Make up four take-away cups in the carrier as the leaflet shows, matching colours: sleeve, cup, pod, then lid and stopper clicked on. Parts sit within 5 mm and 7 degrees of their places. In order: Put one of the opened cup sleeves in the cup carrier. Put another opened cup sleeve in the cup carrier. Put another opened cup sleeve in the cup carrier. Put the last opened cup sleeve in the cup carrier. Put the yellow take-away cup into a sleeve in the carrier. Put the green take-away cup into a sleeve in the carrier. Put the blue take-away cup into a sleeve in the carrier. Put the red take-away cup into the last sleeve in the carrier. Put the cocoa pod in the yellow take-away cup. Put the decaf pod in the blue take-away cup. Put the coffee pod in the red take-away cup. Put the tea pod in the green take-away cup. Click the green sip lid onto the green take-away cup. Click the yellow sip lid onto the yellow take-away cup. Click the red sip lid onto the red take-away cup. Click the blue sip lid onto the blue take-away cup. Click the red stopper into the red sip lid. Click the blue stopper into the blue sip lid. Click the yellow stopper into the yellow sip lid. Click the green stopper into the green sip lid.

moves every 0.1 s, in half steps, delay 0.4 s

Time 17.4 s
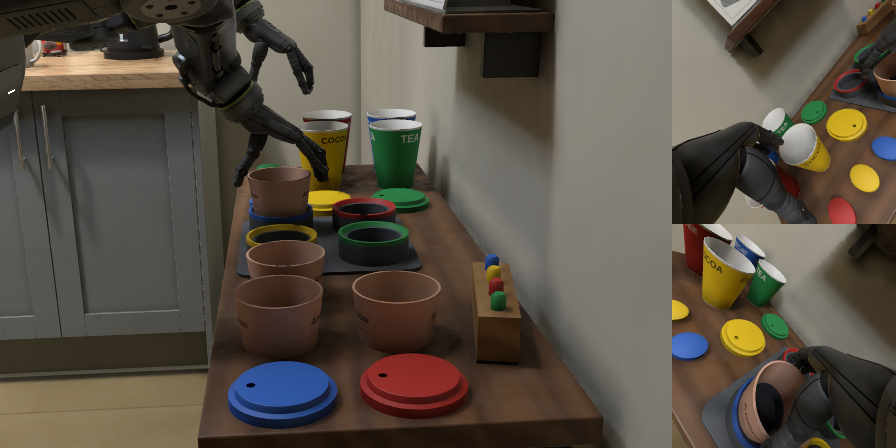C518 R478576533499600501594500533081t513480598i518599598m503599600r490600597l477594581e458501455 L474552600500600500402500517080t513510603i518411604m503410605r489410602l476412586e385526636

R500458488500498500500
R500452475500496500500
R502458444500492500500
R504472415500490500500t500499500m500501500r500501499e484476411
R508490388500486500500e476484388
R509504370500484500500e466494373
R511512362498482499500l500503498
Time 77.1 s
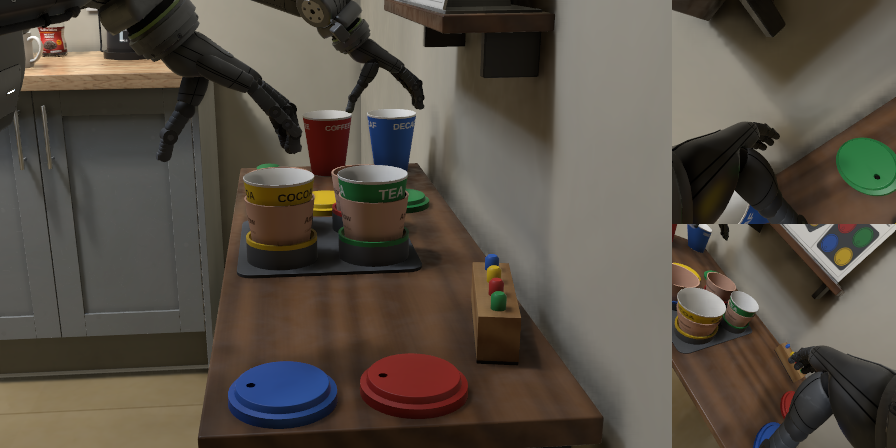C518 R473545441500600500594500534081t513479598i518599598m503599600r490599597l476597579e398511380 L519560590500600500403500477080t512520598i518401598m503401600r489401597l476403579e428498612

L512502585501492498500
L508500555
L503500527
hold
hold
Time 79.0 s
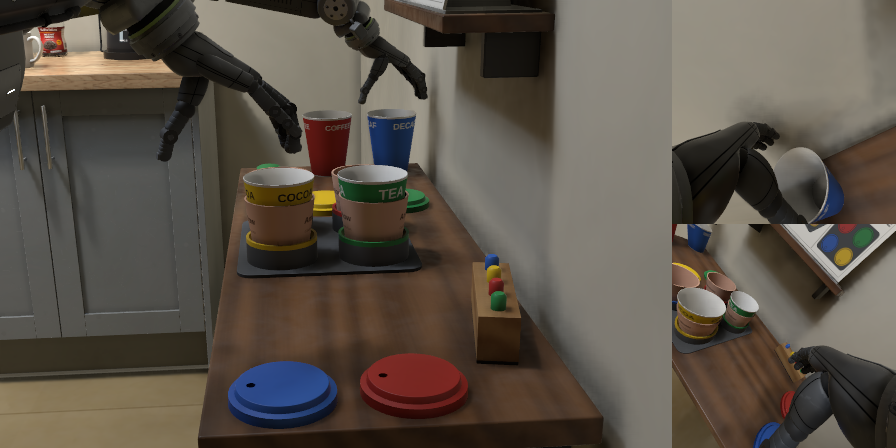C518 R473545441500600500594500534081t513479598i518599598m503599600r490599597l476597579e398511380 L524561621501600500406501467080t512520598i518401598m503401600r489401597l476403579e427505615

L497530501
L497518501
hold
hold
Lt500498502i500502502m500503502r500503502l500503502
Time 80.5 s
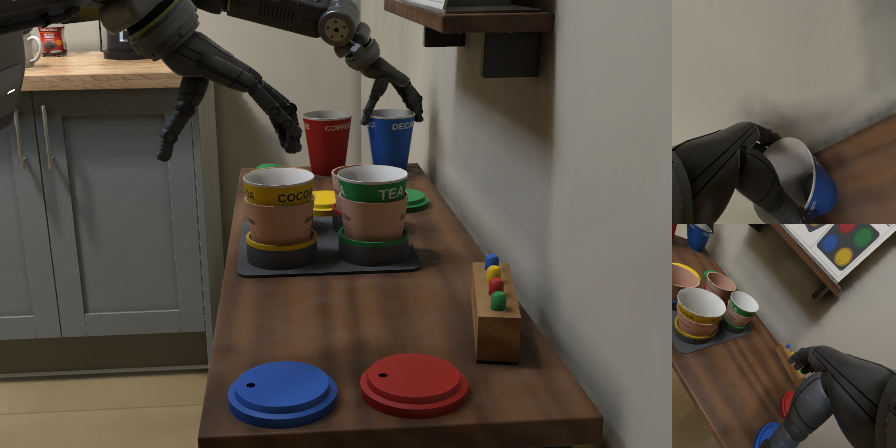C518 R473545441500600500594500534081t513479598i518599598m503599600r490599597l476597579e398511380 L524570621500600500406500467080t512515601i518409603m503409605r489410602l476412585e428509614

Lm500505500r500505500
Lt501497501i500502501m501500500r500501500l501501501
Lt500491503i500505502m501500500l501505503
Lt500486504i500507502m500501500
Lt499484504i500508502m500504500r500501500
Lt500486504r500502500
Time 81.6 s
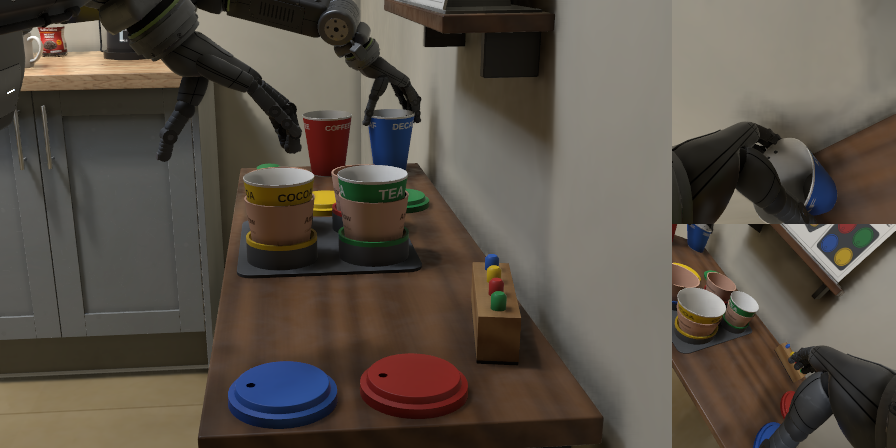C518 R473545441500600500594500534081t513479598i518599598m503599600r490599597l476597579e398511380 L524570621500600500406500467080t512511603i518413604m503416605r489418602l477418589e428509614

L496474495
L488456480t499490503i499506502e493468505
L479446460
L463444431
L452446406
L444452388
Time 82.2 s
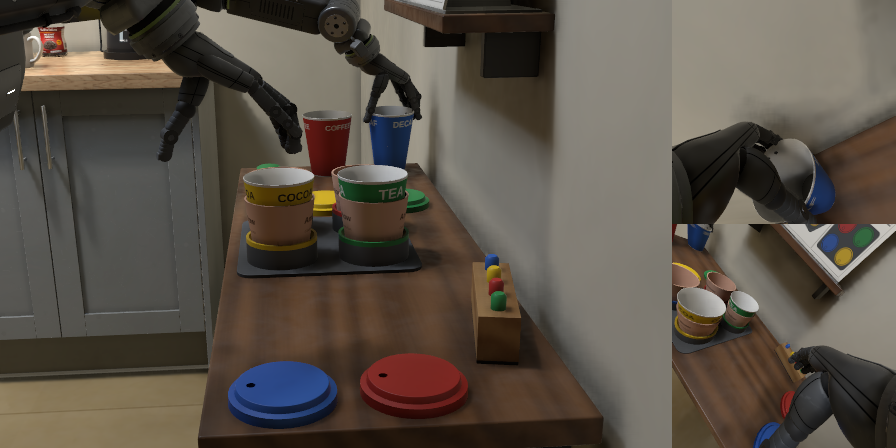C518 R473545441500600500594500534081t513479598i518599598m503599600r490599597l476597579e398511380 L524568621500600500406500467080t513510603i518411604m503417605r489419602l477418589e428509614

L440458379e482456504
L439462376e489458496
L437464375e497460489
L435466374499500502500e502464485
L435466374t500492502m500503501e510466478
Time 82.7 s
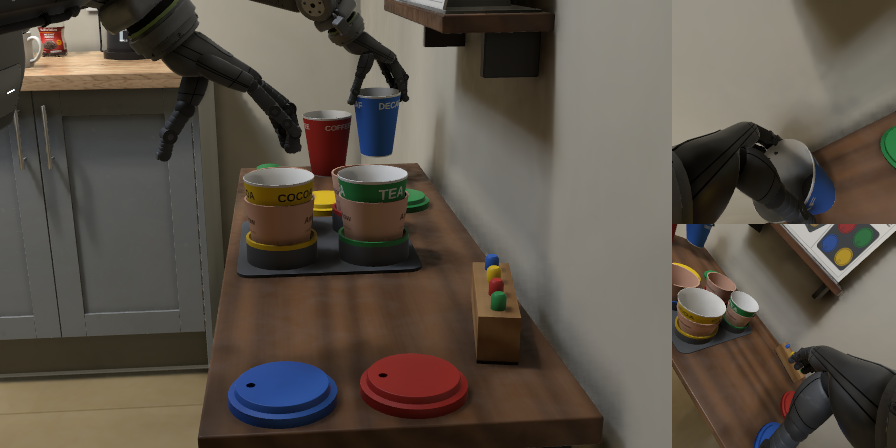C518 R473544441500600500594500534081t513479598i518599598m503599600r490599597l476597579e398511380 L517558606500600500406500467080t512510603i518412605m503417605r489419602l477418589e422499618

L436466372e517466470
L436466372e522462462
L436468372e527462453
L436470372e529456445
L436474372e529442429
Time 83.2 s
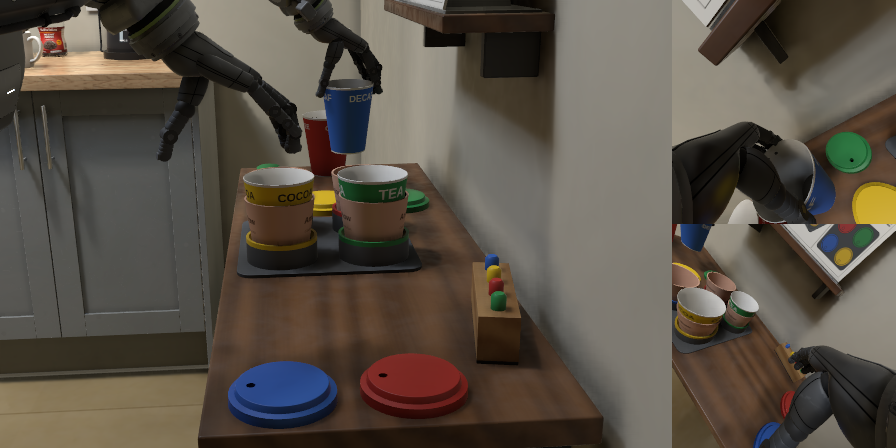C518 R473544441500600500594500534081t513479598i518599598m503599600r490599597l476597579e398511380 L503550578501600500406501466080t512510603i518412605m503418606r489419602l477418589e421491616

L436478372i500504501r501501501e526428414
L436486377e524430404
L440496386e521438402
L453504409e513450411
L466508435e511468432
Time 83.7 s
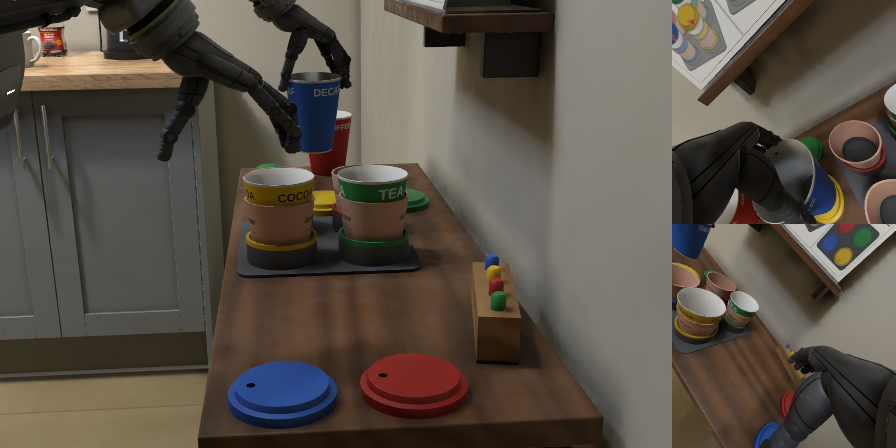C518 R473545441500600500594500534081t513479598i518599598m503599600r490599597l476597579e398511380 L490544551500600500406500466080t512510603i518412605m503418606r489420602l477418589e425482606

L478508465
hold
Li500502501m500501500
hold
hold
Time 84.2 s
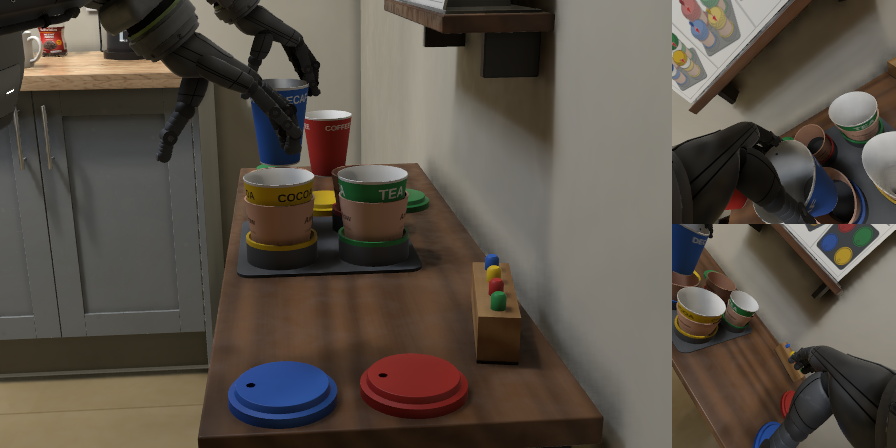C518 R473545441500600500594500534081t513479598i518599598m503599600r490599597l476597579e398511380 L480543530500600500406500466080t512511603i518413605m503419606r490420603l477418589e429469588

Lt500490503i499503501m500503500l500501500
hold
hold
L498498503
hold
L498498503
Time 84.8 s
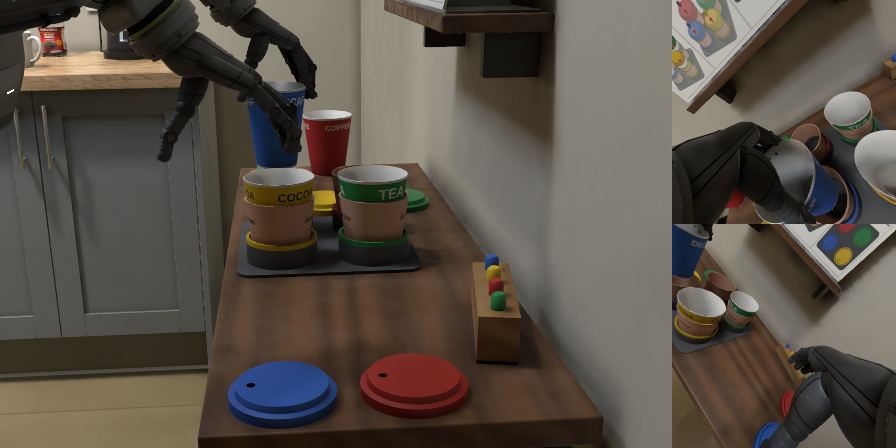C518 R473545441500600500594500534081t513479598i518599598m503599600r490599597l476597579e398511380 L479544529500600500406500467080t512510603i518412605m503418606r490420603l477418589e429468586

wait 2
L499512502502500501500
L499528502503500502500
L499552502
L500570500503500502500
L499582502e533536477
L499582502
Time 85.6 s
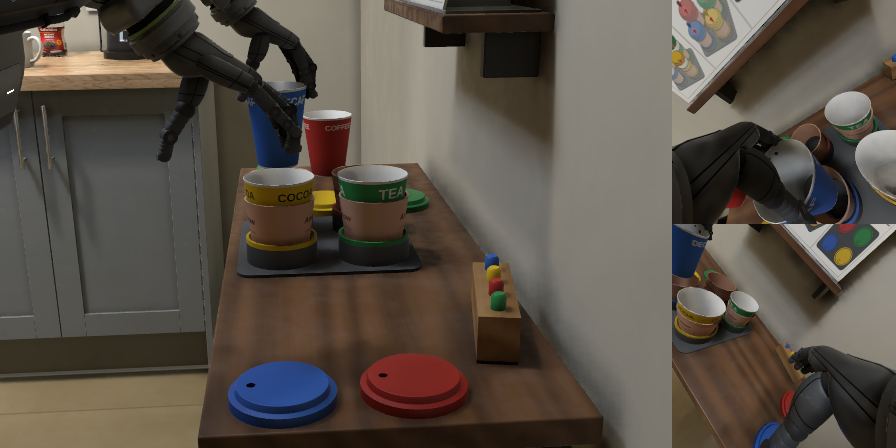C518 R473545441500600500594500534081t513479598i518599598m503599600r490599597l476597579e398511380 L479544530500600500406500467080t512511603i517412605m503418606r490419603l477419589e429469586

L497574501i501504501r499501500
L496562503
L496548503
L496534503t500493502i500502501l500501501
L497520501t500498500i499500500m500501500r500501500l500500501
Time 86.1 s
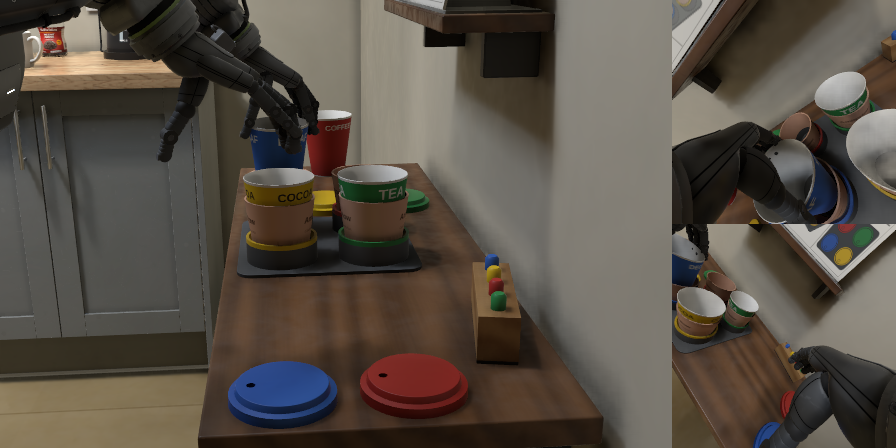C518 R473545441500600500594500534081t513479598i518599598m503599600r490599597l476597579e398511380 L479558530498600502406499467080t512511603i517412605m503418606r490419603l477419589e435475582

Lt500501500i500499500m500499500r501500500l500499500
Lt500501500r500498500
Lt500502499i500499499m500498500r500497500l500497499
L499500502t500501499i500498499m500497500r500497500l500497498
Lt500504497i500495497m500492498r500492499l500495497
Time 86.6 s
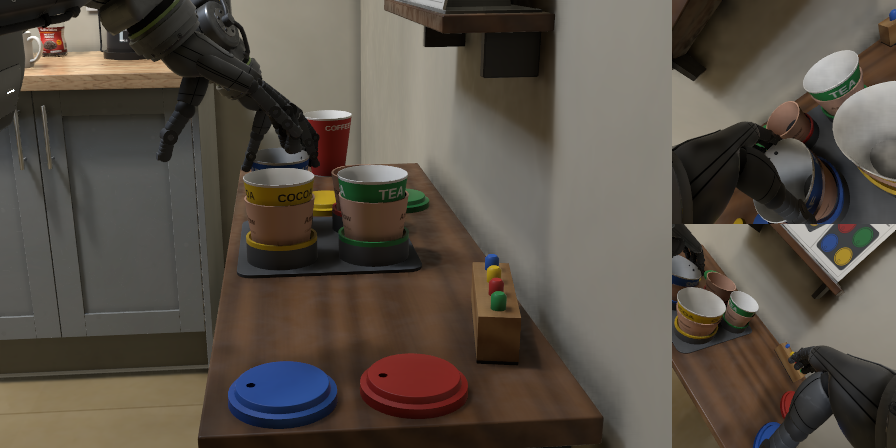C518 R473545441500600500594500534081t513479598i518599598m503599600r490599597l476597579e398511380 L479568530498600502406499466080t512510603i518411604m503417606r489419603l477419589e439481581

Lt501508495i499487492m500486494r500487495l500492495
Lt503508494i499485490r500486494l499486490
Lt502507495
Lt498503498i500498497
Lt498499502i500504502
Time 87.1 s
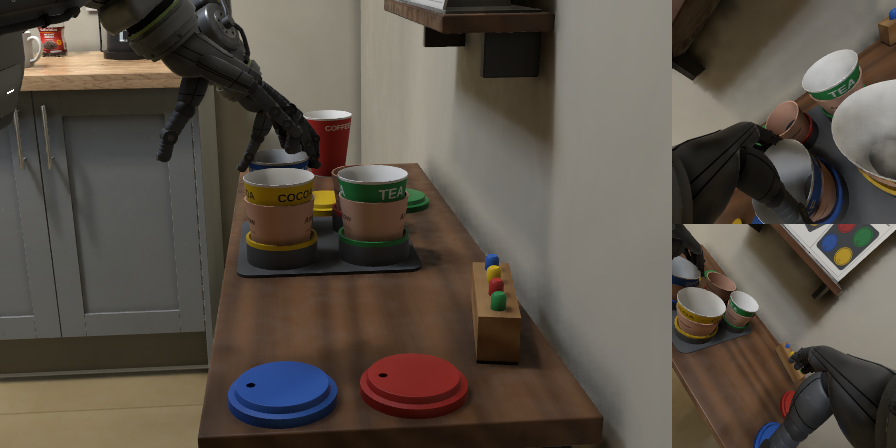C518 R473545441500600500594500534081t513479598i518599598m503599600r490599597l476597579e398511380 L479569530498600502406499467080t512517600i518410604m503413606r489415603l477418589e439481580

Lt499496503
hold
Lt501497501
hold
hold
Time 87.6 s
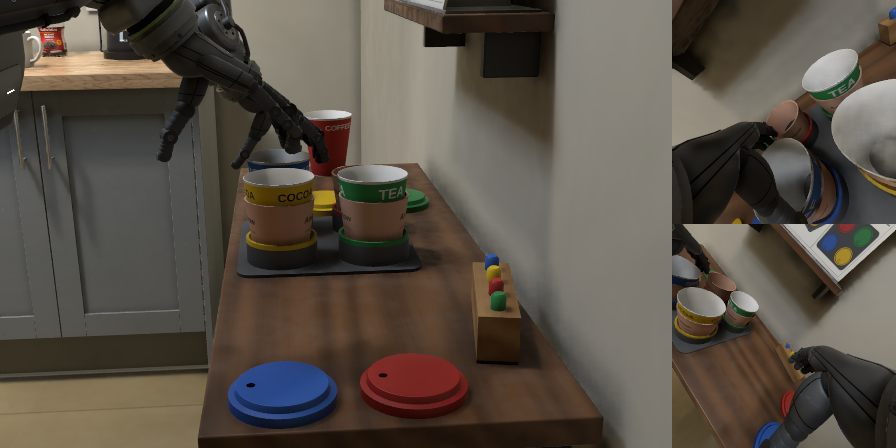C518 R473545441500600500594500534081t513479598i518599598m503599600r490599597l476597579e398511380 L479569530498600502406499467080t512524595i517398596m503401600r489401597l477406581e439481580

hold
L497486501
L498472503
L500456516e480472516
L502450533
L507454566500502500500
L512466596498504499500e454500594
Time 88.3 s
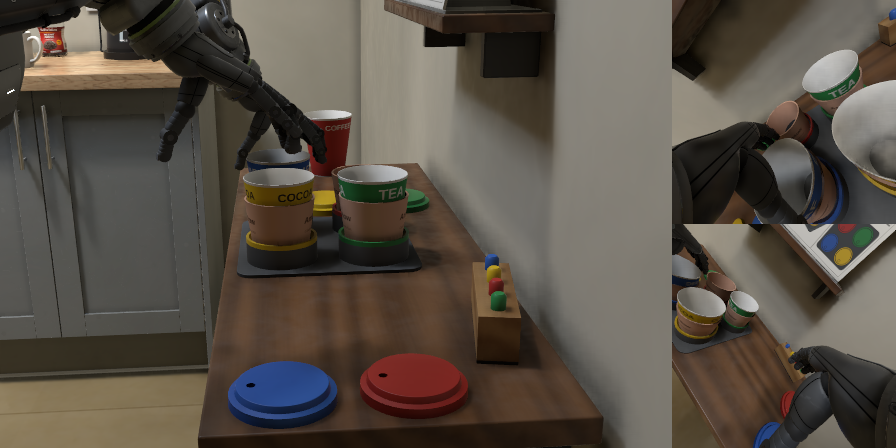C518 R473545441500600500594500534081t513479598i518599598m503599600r490599597l476597579e398511380 L479568530498600502406499467080t513520598i517401598m503401600r489401597l477406581e439481580

L518478623498506499500e447526622
L519490637498506499500e441552634
L521496643500506500500e434570633
L520502644500506500500e428584624
L520504644501506498500e422586610
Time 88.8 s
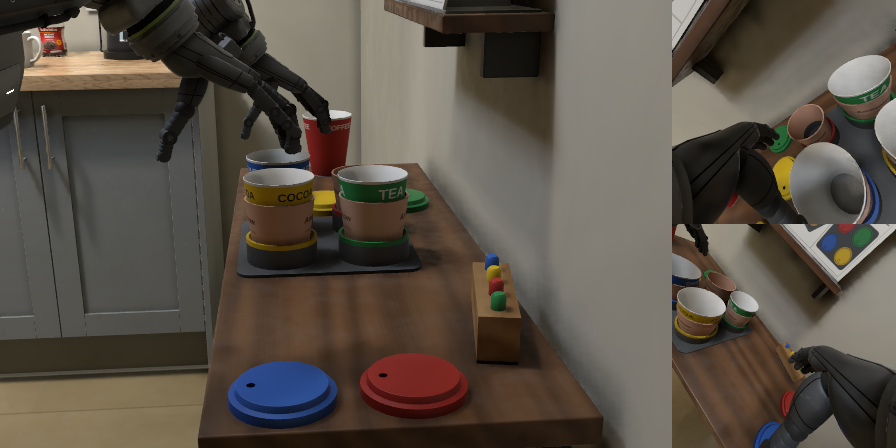C518 R473545441500600500594500534081t513479598i518599598m503599600r490599597l476597579e398511380 L481559541499600502405499468080t513520598i517401598m503401600r489401597l477406581e433476590

L520504647501506498500e416582595
L520506647501506498500e423566571
L520506647501506498500e427550556
L520506644499506497500e434542543
L519506642499506497500e445538533
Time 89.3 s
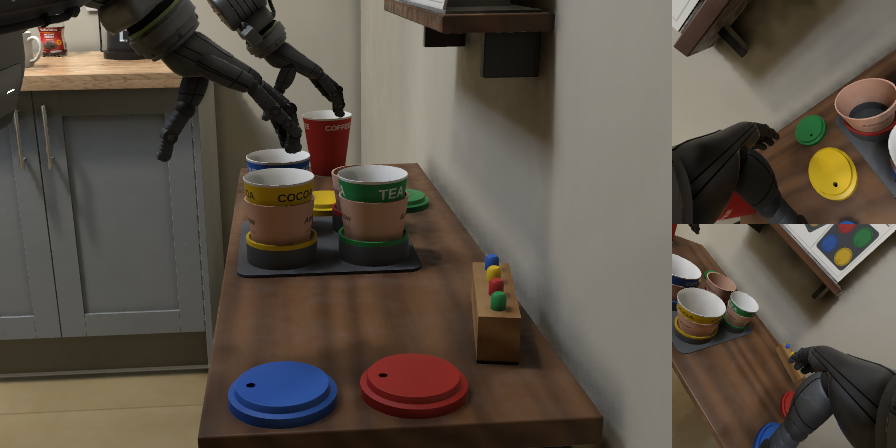C518 R473545441500600500594500534081t513479598i518599598m503599600r490599597l476597579e398511380 L486559567499600501404499472080t513520598i517401598m503401600r489401597l477406581e419490618

L518504639e457532524
L519504630501504498500
L515504605
L510502577
L504500541
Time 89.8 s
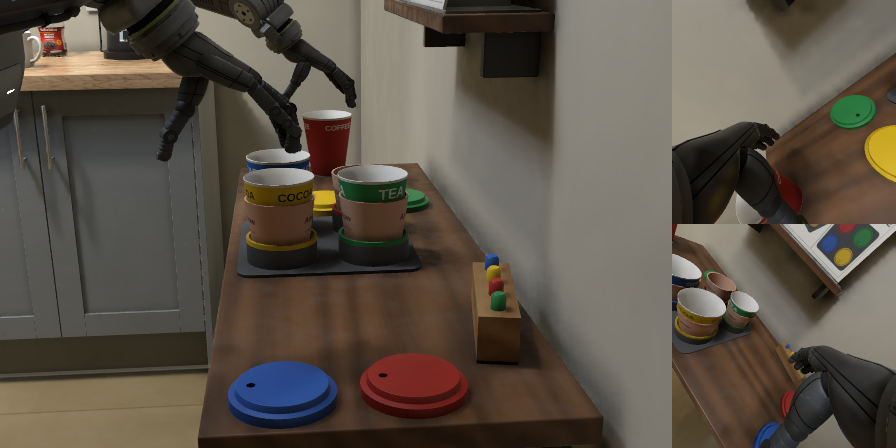C518 R473545441500600500594500534081t513479598i518599598m503599600r490599597l476597579e398511380 L491560601500600500403500477080t513520598i517401598m503401600r489401597l477406581e403502630

L501498519
hold
L499498502500500500500
hold
hold
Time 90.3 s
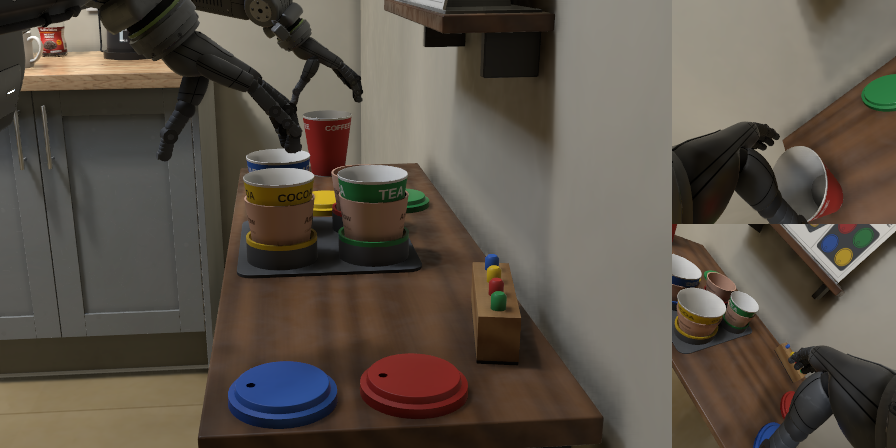C518 R473544441500600500594500534081t513479598i518599598m503599600r490599597l476597579e398511380 L494561619500600500402500479080t513520598i517401598m503401600r489401597l477406581e399505633

hold
L497510496
L497522494
L498534495
L500540496
L499536497
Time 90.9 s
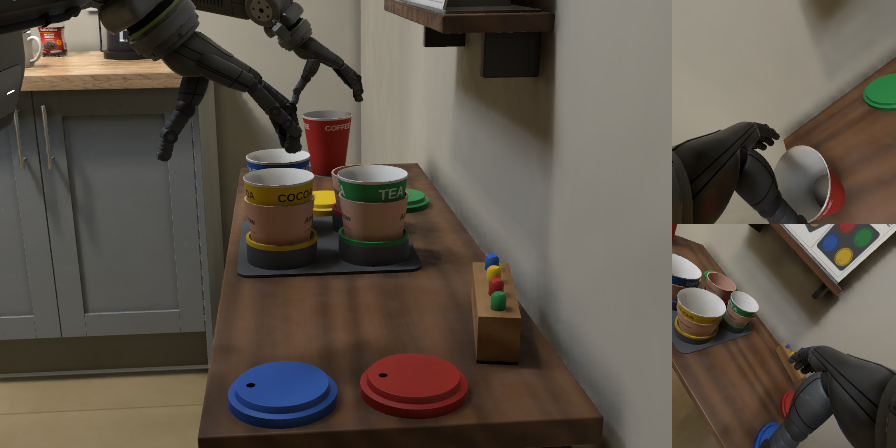C518 R473544441500600500594500534081t513479598i518599598m503599600r490599597l476597579e398511380 L494561620500600500402500479080t513520598i517401598m503401600r489401597l477406581e399505633

L498528499
L497516498
hold
L498502499
Lt500498502i500502502m501503502r500503502l500506505
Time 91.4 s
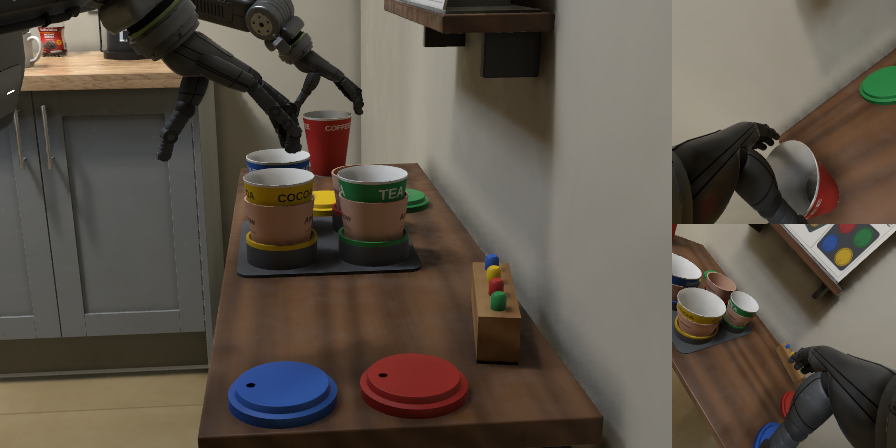C518 R473544441500600500594500534081t513479598i518599598m503599600r490599597l476597579e398511380 L494568619500600500402500479080t513520598i517401598m503401600r489401597l477406581e400507632

Lt500496503i500505503m501505503r500505503l500510507
Li500506503
Lt500497501i500507504m500505503r500505503
Lt500493503m500505503r500505503l500504502
Lt500492503i500505502m500505502r500505502l500504502
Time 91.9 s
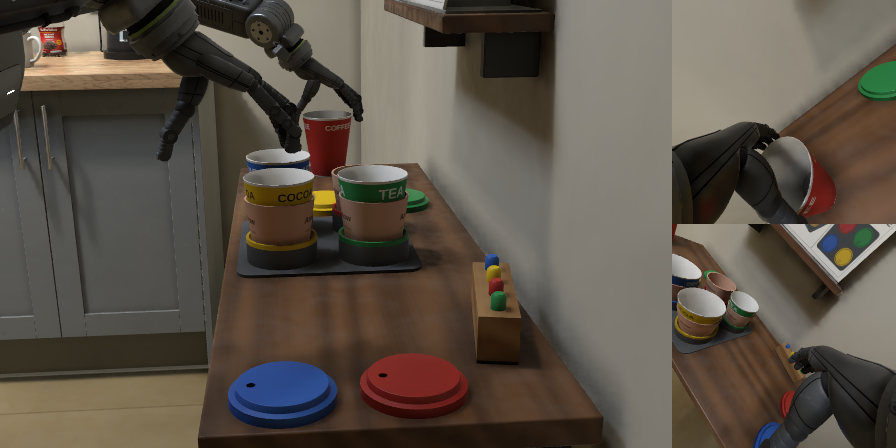C518 R473544441500600500594500534081t513479598i518599598m503599600r490599597l476597579e398511380 L494570619500600500402500479080t513520598i517402599m503402600r489401597l477407582e400508632

Lt500495502i500506502m500505501r500505501
Lt500500499i500502500m500505500r500505500l500503501
Lt500502499i500499500m500505500r500505500l500504502
Lm500505500r500505500
Li500498499m500506500r500506500l500505502
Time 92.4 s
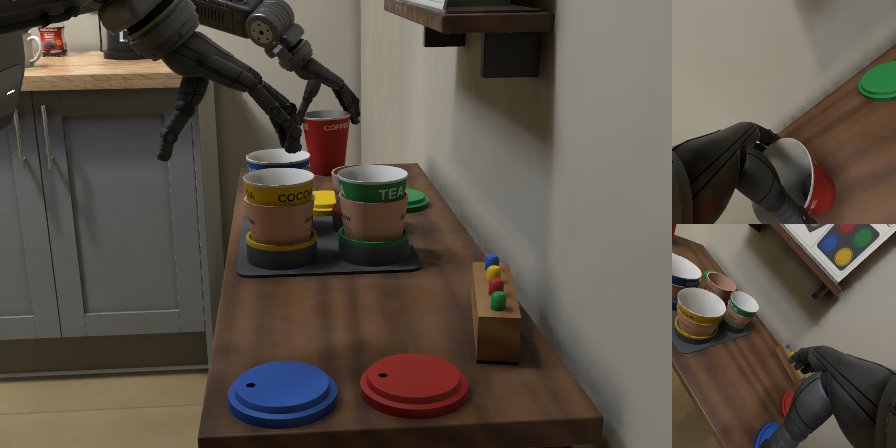C518 R473544441500600500594500534081t513479598i518599598m503599600r490599597l476597579e398511380 L494570619500600500402500479080t513514602i517408603m504409605r489408602l477417588e400508632

Lr500506500l500506502
Lt500494501i500503501m499500500r500501500l500495498
Lt499489503i500504501m500500501
Lt498485504i500505502m500501501
Lt499488503m500503500r500502500l500498499
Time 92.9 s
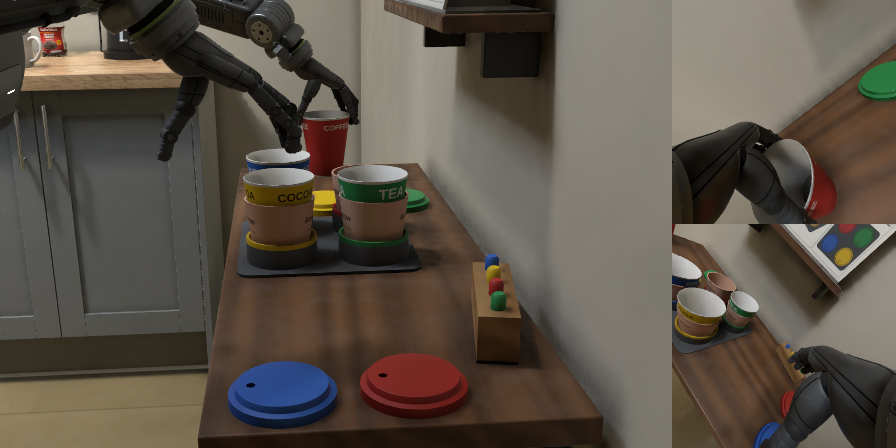C518 R473545441500600500594500534081t513479598i518599598m503599600r490599597l476597579e398511380 L494570619500600500402500479080t513515601i517409603m504416605r489417602l477422591e400508632

Lr500503501
Lt501491502m500504500r501504501
Li500505501l500499499
hold
Lt499494501l500496498
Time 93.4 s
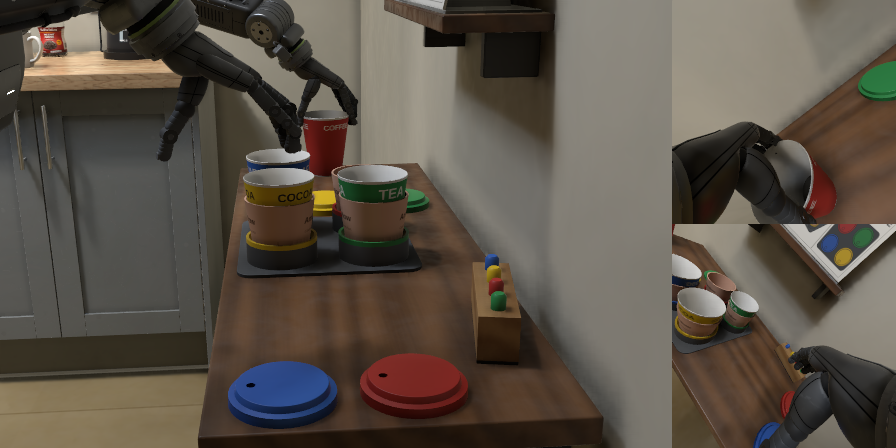C518 R473544441500600500594500534081t513479598i518599598m503599600r490599597l476597579e398511380 L494570619500600500402500479080t512511603i517412605m503417606r489418602l476418589e400508632

Li500502501m500505500l500493496
hold
L499500497
hold
hold
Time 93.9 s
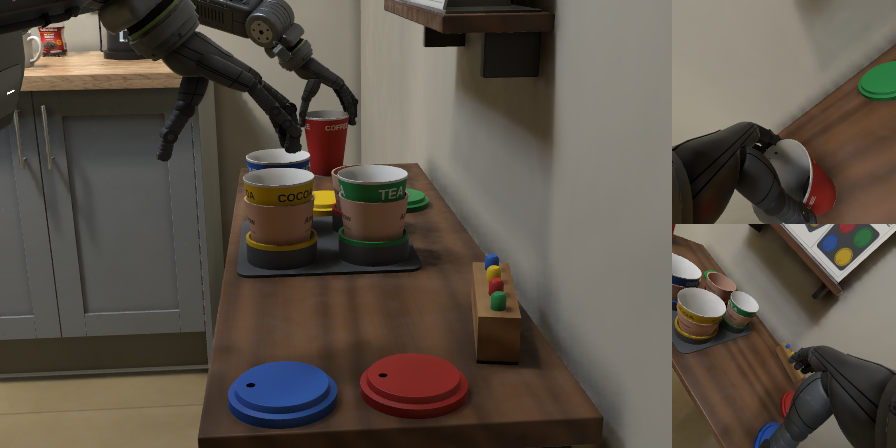C518 R473544441500600500594500534081t513479598i518599598m503599600r490599597l476597579e398511380 L494570619500600500402500479079t513508603i518415605m503417605r490418602l476417588e400508632

hold
L498488499
L497474496
L500456479
L503444458e511474492
